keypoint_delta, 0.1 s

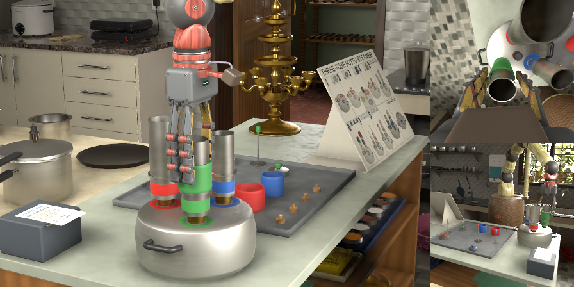R -40 369 1203, 1 100 0, 51 -1 86, 69. Base. Camera 571, 0 26 96, 100 1 0

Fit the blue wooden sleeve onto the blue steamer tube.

R499470499500500501500501501 B500500500
